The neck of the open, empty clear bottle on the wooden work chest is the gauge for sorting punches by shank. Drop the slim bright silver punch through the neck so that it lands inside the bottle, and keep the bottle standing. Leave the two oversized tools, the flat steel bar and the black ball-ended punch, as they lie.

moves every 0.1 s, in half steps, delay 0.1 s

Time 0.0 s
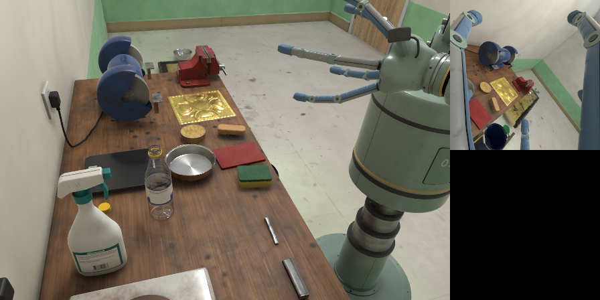C536 R544551409432507573573514567182t500400692i595469692m559581692r441581692l405469692e629509370

hold
Ri504499499l496499499
Ri515495493l485495493
Ri527491486l473491486
Ri530490483l470490483
Ri526491482l474491482
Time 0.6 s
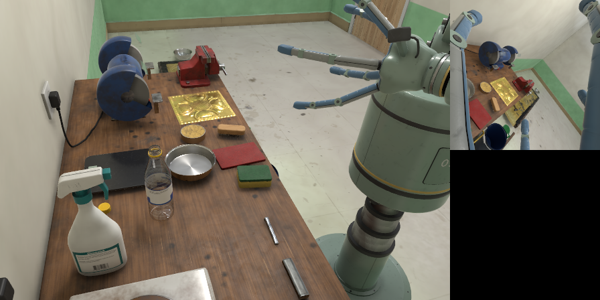C536 R543551409432507573573514567182t500400691i615462682m559581692r441581692l385462682e629509370

Ri517494486l483494486
hold
hold
R500502500
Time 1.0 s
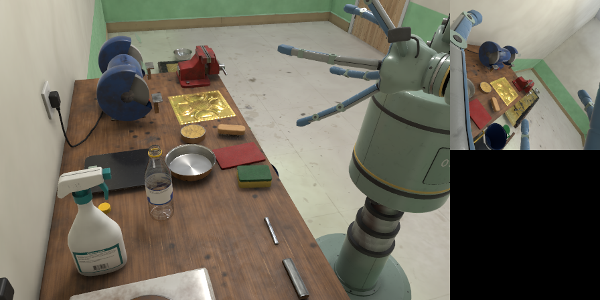C536 R543551409432507573573514567182t500400692i638455666m559581692r441581692l362455666e629509370

R497518494494502497500t500506500m497495500r503495500
R495538491487502493500t500512500m493491500r507491500
R492558485483502490500t500511500m493491500r507491500
R490572483478504486500t500509500m494491500r506491500
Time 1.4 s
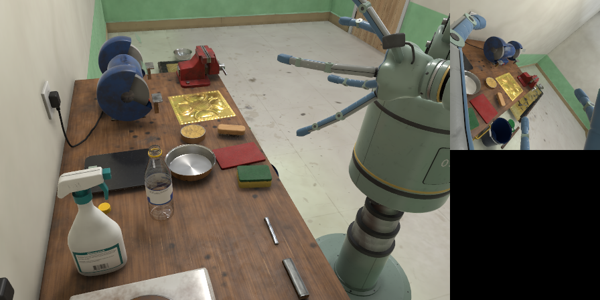C536 R543557407433513573574516565169t500409692i638455665m553574692r447574692l362455665e627509369

R487584479472506483500t500506500m494491500r506491500
R485590478468506482500t500505500m494491500r506491500
R487592477468504482500t500506500m494491500r506491500
R487594477466504482500t500507500m494491500r506491500
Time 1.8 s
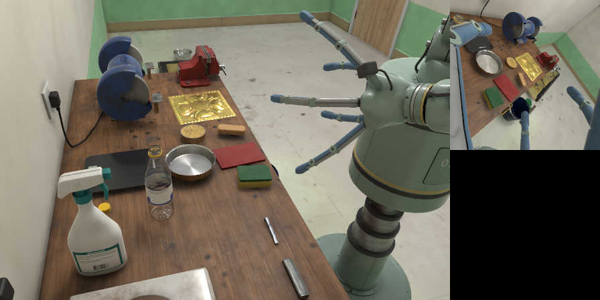C536 R541576403439535571579519558146t500418692i638455665m546563692r454563692l362455665e618510367

R488592481465504480500t500508500m493491500r506491500
R488588483465504480500t500508500m493491500r507491500
R488586485466504482500t500508500m493491500r507491500
R490584485466504482500t500508500m493491500r507491500
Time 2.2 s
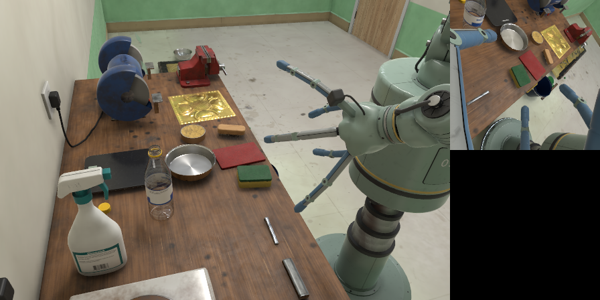C536 R538597398448558562584521550121t500428692i638455665m537551692r463552692l362455665e606510369

R491580489465504480500t500509500m493491500r507491500
R489578489465504480500t500509500m493491500r507491500
R489576489466504482500t500510500m493490500r507490500
R491572491466504482500t500509500m493490500r507490500
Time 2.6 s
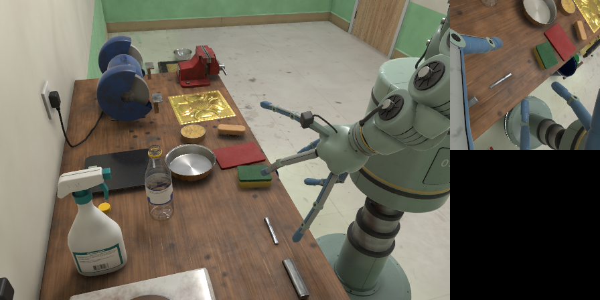C536 R537616394460578549589520542094t500439692i638455665m529540692r471540692l362455665e594512374

R491568493463504480500t500509500m493490500r507490500
R489566493463504480500t500511500m493490500r507490500
R491566495464506482500t500512500m493490500r507490500
R494564499466506482500t500512500m492490500r508490500
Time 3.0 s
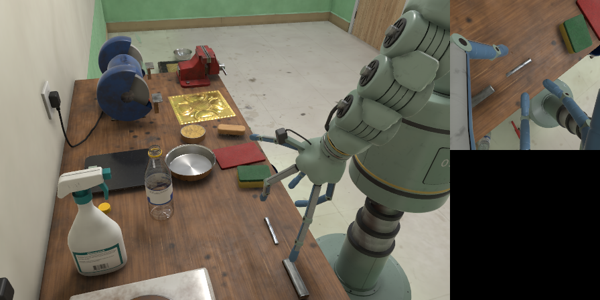C536 R536630392471590532592517534069t500450692i638455665m521529692r479529692l362455665e580514384

R494560503466504482500t500513500m492490500r508490500
R494556503466504482500t500513500m496495500r504495500
R497548504470504483500t500513500m497496500r503496500
R498540502474504487500t500513500
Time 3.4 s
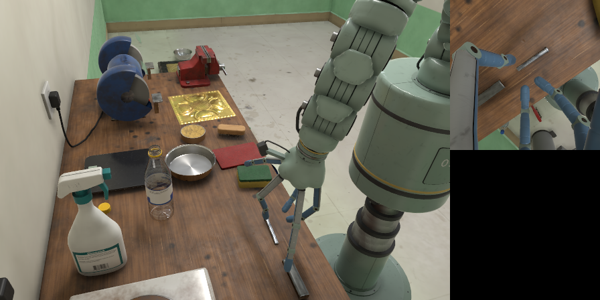C536 R535644390486599508596512526037t500469692i638455665m513517692r487517692l362455665e566519398

R500528504481502490500t500505498i499500501m496495498r504495498l501500501
R498518502487502493500t500515494i497501503m491487494r509487494l503501503
R498508500492500497500t500503499i500500501m499499499r501499499l500500501
Rt500511498i497501503m497495498r504495498l503501503
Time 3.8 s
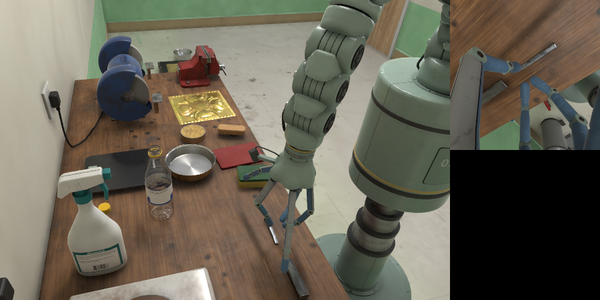C536 R535650390493600496597508522012t500484688i637456667m506508688r494509688l363456667e559525410

R500500500t500493503i501500499m506508503r495507503l499500499
Rt500496502i501500499m504505502l499500499
hold
R500502500
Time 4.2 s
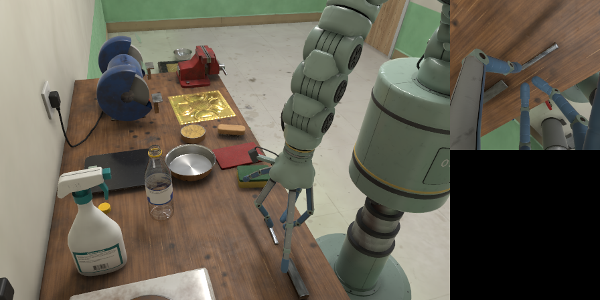C536 R535650389492600495597508523024t500481691i638455666m511515691r490514691l362455666e558526411

R498506500502502498500
R498510500503502496500
R498510498
R498510500502500498500
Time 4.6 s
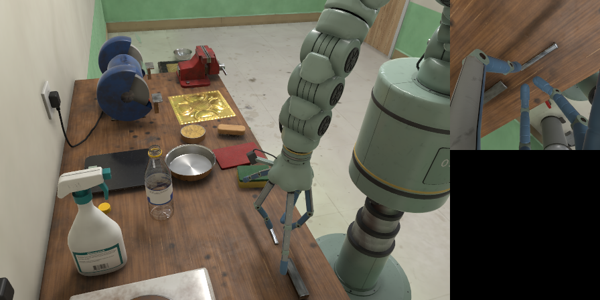C536 R535652389495600496597506522025t500481691i638455665m511515691r489515691l362455665e558527411

R498512500
R498512500502500498500
R500512502
R500512500502500498500
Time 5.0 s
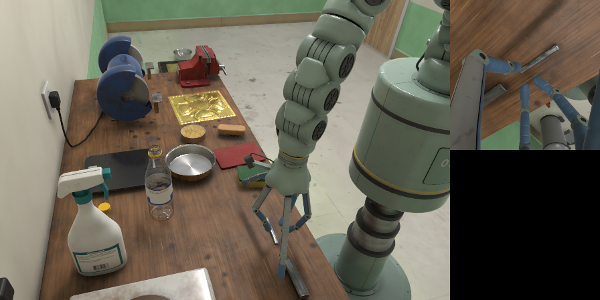C536 R535654390496600497597504522025t500481691i638455665m511515691r489515691l362455665e557530410

R500512500502500498500
R498510498502500498500
R496510498
R498510498502500500500
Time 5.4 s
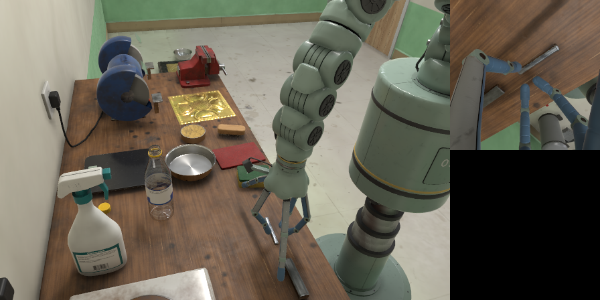C536 R535656390498600498597502522025t500481691i638455665m511515691r489515691l362455665e557532409

R500512500502500498500
R500512500
R500512500502500498500
R502512500
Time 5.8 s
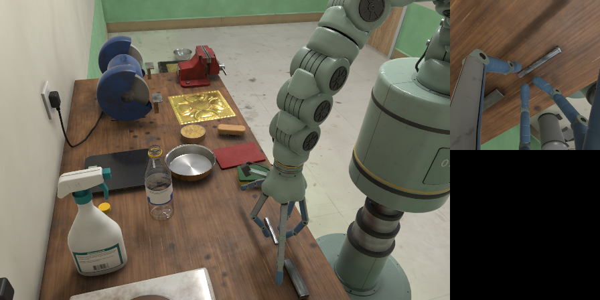C536 R535659390500600499597501522025t500481691i638455665m511515691r489515691l362455665e556535407

R500512500
R498510500
R498510500
R500510500
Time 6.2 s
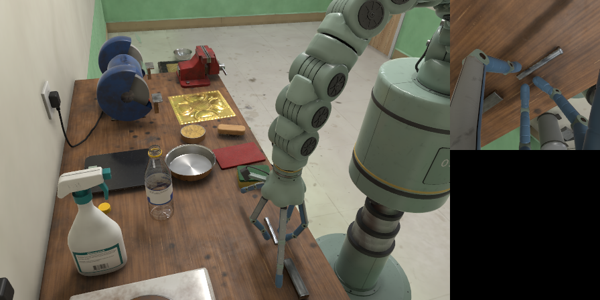C536 R535661390500600500597500522025t500481691i638455665m511515691r489515691l362455665e556537406

R500510500
R500510500
R500510500
R500510500
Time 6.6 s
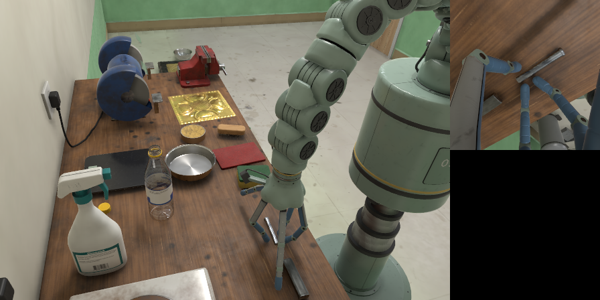C536 R535663390500600500597500522025t500481691i638455665m511515691r489515691l362455665e556539405

R500508500
R500500500
Rm500500501r499501501
hold
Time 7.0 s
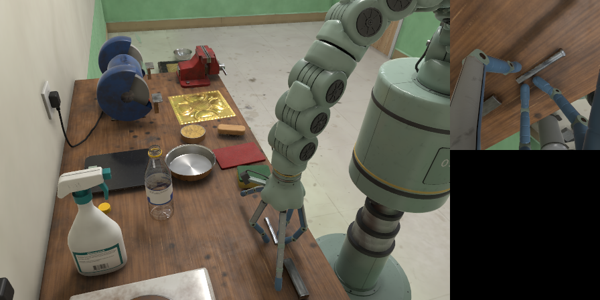C536 R535664390500600500597500522026t500481691i638455665m511515691r489515691l362455665e556540405

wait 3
R500502500t500502500m498498500r501498500
R500504500t500504500m497496500r503496500
Rt500504500
R498504498t500504500m497496500r503496500
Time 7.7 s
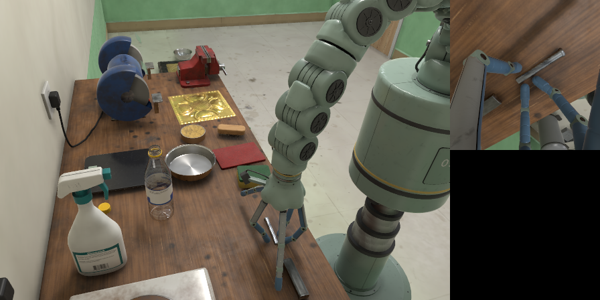C536 R535664390500600500597500522022t500483691i638455665m510514691r490514691l362455665e556540405

Rt500504500m497496500r503496500
Rt500504500r503496500
Rt500504500m497496500r503496500
Rt500504500m497496500r503496500
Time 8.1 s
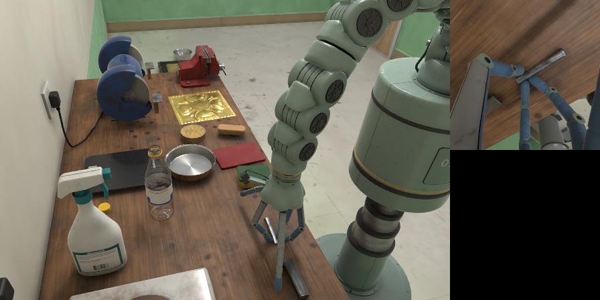C536 R535664390500600500597500522012t500488691i638455665m507510691r493510691l362455665e556540405

Rt500499500m500499500r500500501
R500502500t500514494i496501503m493490495r507490495l504501503
R498488502t500529485i491503508m485480488r515480488l509503508
R498468502t500539477i491503508m480472481r520472481l509503508
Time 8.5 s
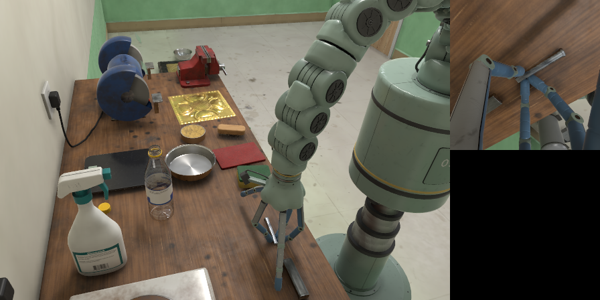C536 R535664390500600500597500522007t500490691i636456667m506508691r495508691l364456667e556540405

R497452504495506505500i491503507l509503507
R495444507487512508500t500538477i491503507l509503507
R493438511479518511500i491503507m481474483r519474483l509503507
R485430512474522515500t500538478i490503506l510503506
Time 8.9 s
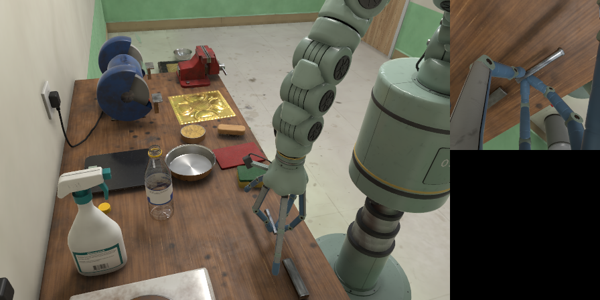C536 R533653390495600494598506517005t500490690i624460677m505506690r495506690l376460677e556531412

R482430516472524515500i490503506l510503506
R480432520471524514500i491503506l510503506
R474432521471522514500i490503505m482474483l510503505
R472434521471522514500i492503504m482474483l509503505
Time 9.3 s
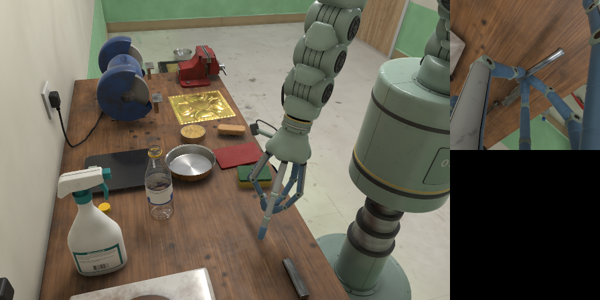C536 R529640392482596479598518499004t500490691i614463684m505506690r495506690l387463684e559518426

R467436524471524514500
R467442526471524514500i496501502m482474483r518473483l504501502
R459442525472524515500
R456442523472522515500
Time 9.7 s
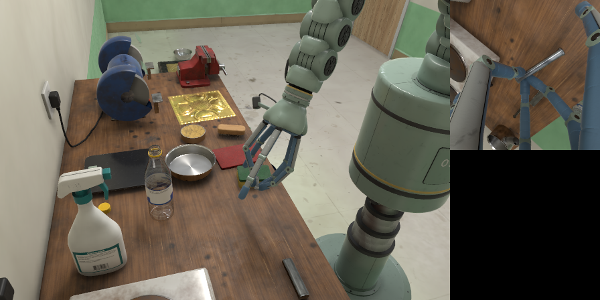C536 R520625397464586464593528476004t500490691i604466689m505506690r495506690l396466689e563510439

R457448525474522515500
R455452528474524515500m482473483r518473483e511502559
R453454526472524517500m482473483r518473483
R451456526472522517500m482473483r518473483
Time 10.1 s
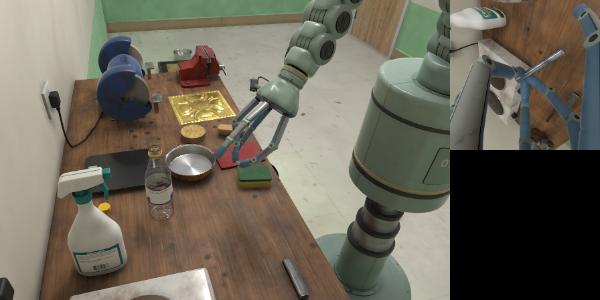C536 R510613402448574456583531454004t500490691i603467689m505506690r495506690l397467689e566507451

R449458524474522517500m482473483r518473483
R448462522474524517500m482473483r517473483
R450466522474524517500m483473483r517473483
R446468523472524517500m483473483r517473483
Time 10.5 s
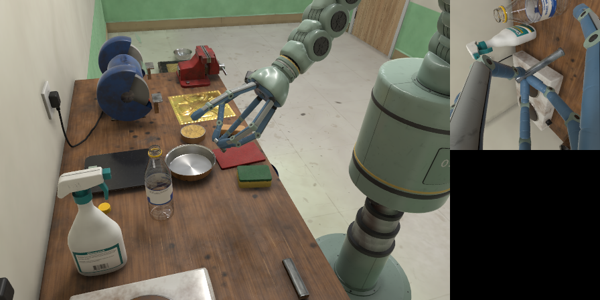C536 R498603406432558454570530435004t500490691i603467689m505506690r495506690l397467689e567511460

R446472521472524517500m483473483r517473483
R448478518474524517500m483473483r517473483e487546524
R448480516474524517500t500538477m483473483r517473483e482550514
R445482515474524517500m483473483r517473483
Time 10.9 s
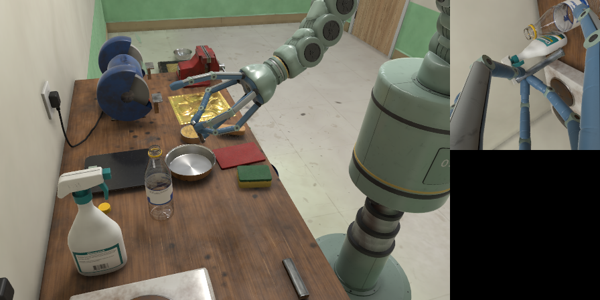C536 R488597410421542456556524421004t500490691i603467689m505506690r495506690l397467689e565518466

R449488510474524517500m483473483r517473483
R450492506474524519500m483473483r517473483
R452496504474524519500m483473483r517473483
R456502501474524517500m483473483r517473483
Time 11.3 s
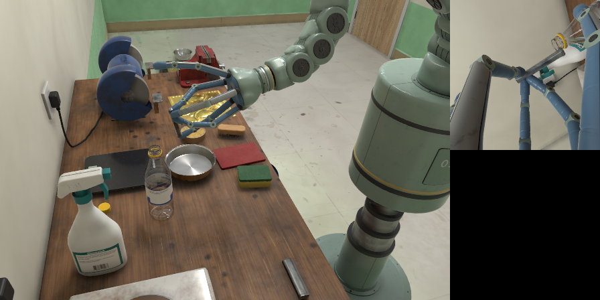C536 R475593414410524465539514409004t500490690i603467689m505506690r495506690l397467689e561529464

R462502499478520515500m483473483r517473483
R469506498481516512500m483473483r516473483
R471506495489510507500m483473483r516472483
R473508493m483473483r516472483
